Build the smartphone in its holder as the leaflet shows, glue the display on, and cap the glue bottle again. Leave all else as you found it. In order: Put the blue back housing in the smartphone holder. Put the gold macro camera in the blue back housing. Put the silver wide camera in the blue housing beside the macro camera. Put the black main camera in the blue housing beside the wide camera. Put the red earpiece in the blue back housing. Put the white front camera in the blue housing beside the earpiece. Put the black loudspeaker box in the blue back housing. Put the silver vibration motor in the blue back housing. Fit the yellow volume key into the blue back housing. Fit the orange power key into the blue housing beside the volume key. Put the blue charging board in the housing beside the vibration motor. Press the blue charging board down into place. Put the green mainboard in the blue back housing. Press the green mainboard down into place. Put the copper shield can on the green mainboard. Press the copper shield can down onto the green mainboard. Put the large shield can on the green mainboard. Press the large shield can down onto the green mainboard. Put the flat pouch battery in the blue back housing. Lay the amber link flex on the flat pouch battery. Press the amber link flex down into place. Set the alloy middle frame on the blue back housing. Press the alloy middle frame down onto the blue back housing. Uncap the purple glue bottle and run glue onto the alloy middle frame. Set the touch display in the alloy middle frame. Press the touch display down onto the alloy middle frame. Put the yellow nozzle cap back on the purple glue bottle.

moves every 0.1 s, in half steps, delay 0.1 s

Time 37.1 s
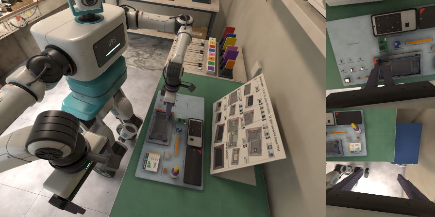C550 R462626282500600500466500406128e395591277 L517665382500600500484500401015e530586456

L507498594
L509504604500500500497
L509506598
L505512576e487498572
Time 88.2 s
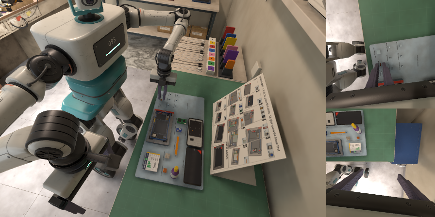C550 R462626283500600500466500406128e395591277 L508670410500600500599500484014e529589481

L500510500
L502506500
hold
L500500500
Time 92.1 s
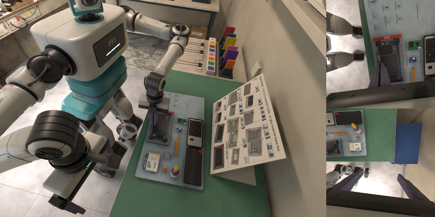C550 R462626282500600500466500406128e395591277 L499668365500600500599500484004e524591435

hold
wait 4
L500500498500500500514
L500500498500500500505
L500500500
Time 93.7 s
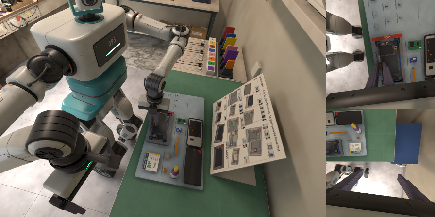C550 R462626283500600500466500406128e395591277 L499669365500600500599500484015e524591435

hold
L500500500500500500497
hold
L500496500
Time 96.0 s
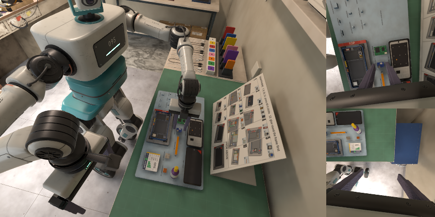C550 R462626283500600500466500406128e395591277 L531668360500600500599500484038e524591435

L500522500
L500522500
L500512500
L500506500
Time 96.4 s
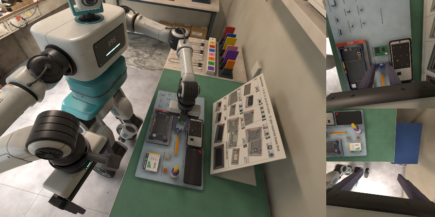C550 R462626282500600500466500406128e395591277 L531672360500600500599500484038e523594434

hold
L500500500
L500500500500500500487
hold
hold
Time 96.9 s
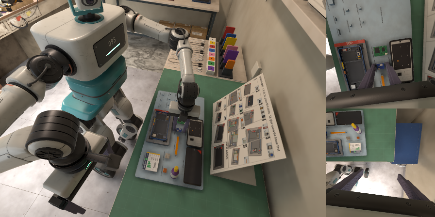C550 R462626283500600500466500406128e395591277 L531672360500600500599500484038e523594434

hold
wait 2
L500498500500500500497
hold
L500500500
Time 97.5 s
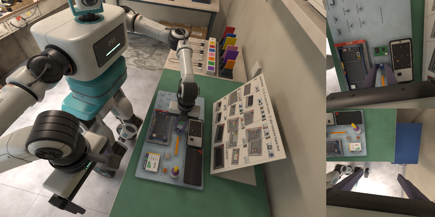C550 R462626283500600500466500406128e395591277 L531672360500600500599500484027e523594434

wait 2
L500494500
L496484498
L482474492
L460468482
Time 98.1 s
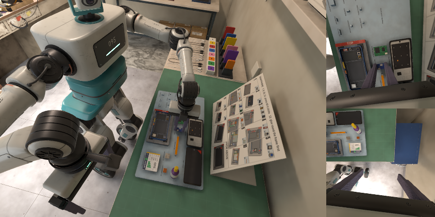C550 R462626283500600500466500406128e395591277 L530670360500600500599500484027e523592434

L430474466
L408484455
L414496459
L434504472
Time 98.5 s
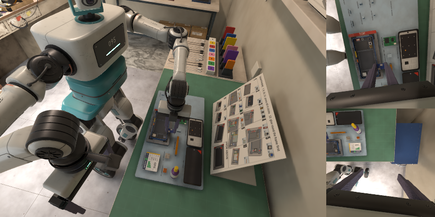C550 R462626282500600500466500406128e395591277 L514665352500600500599500484027e519590426

L462512484
L486516494
L498512498
hold
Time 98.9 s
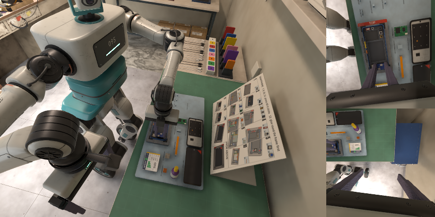C550 R462626283500600500466500406128e395591277 L507668349500600500599500484027e517592423

hold
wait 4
L502502500
L502504498
L500506498
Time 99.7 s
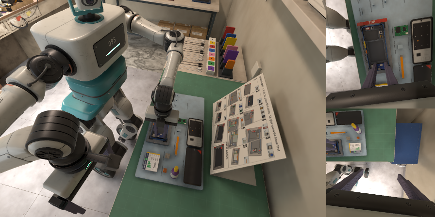C550 R462626283500600500466500406128e395591277 L508668349500600500599500484027e517592423

L498504500500500500504
hold
hold
hold
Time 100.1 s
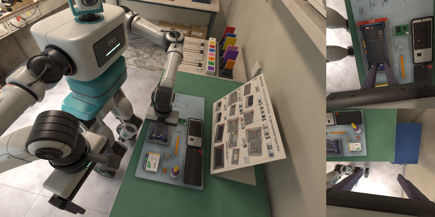C550 R462626283500600500466500406128e395591277 L507669349500600500599500484031e517592423

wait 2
L500496500
L500490500
L500490500
hold
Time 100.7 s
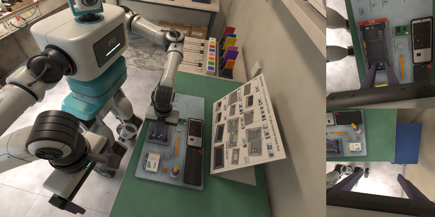C550 R462626283500600500466500406128e395591277 L507667349500600500599500484031e517591423

hold
L500500500500500500469
hold
hold
hold
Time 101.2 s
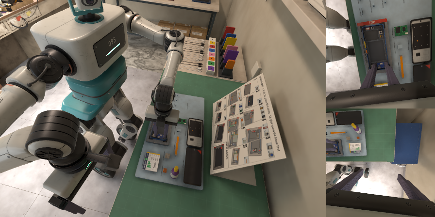C550 R462626283500600500466500406128e395591277 L507667349500600500599500484021e517591423

hold
hold
hold
L500504498
L500506498
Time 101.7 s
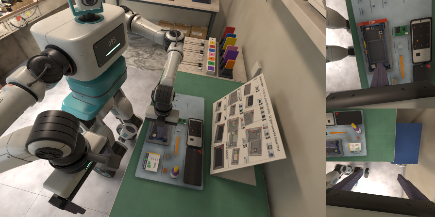C550 R462626283500600500466500406128e395591277 L507668349500600500599500484000e517591423

L500508498
L500506500
L500508500
L500508500
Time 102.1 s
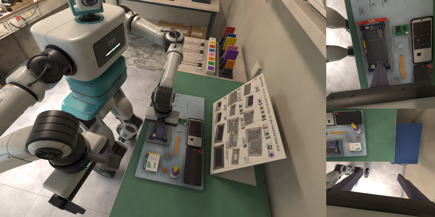C550 R462626283500600500466500406128e395591277 L507669348500600500599500484000e517592422

hold
hold
hold
hold
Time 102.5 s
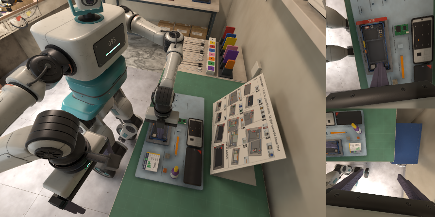C550 R462626283500600500466500406128e395591277 L507669348500600500599500484000e517592422

hold
L500498500
L502490502500502500500
L508478508500514500500
L518472516500530500540
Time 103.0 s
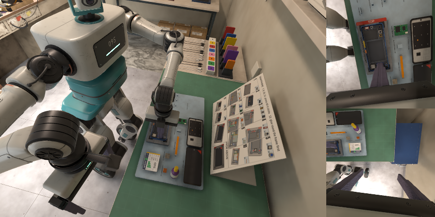C550 R462626282500600500466500406128e395591277 L508667349500600500598500479000e518591423

L534482528500552500540
L546494540500572500540
L552500546500582500540
L552502546502584500525
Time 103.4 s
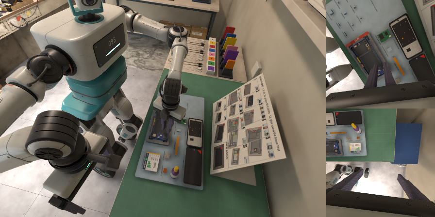C550 R462626283500600500466500406128e395591277 L517664357500600499576500435040e523589432

L552502546502584500500
L550502546500584500500
L552502544500582500500
L548502542502580500500
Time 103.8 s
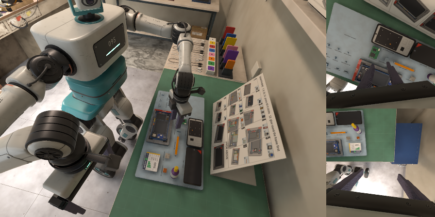C550 R462626283500600500466500406128e395591277 L528665367500600499523499403044e527589442

L540506536502566500500
L530512526500548500500
L516518514500528500500
L506518506
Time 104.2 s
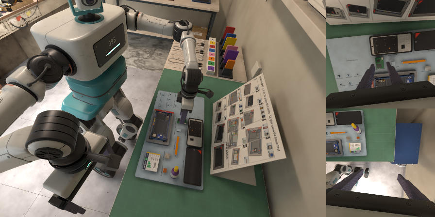C550 R462626283500600500466500406128e395591277 L535667373499600500485500401044e528591448

L502510502500502498500
L502504500
hold
hold
hold
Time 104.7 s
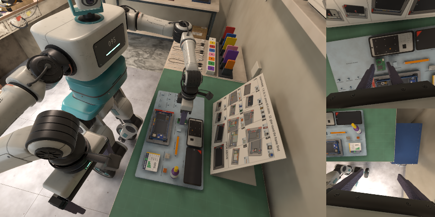C550 R462626283500600500466500406128e395591277 L535669374500600500484500401044e528591448

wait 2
L498510500
L498518498
L500518500
L502512500
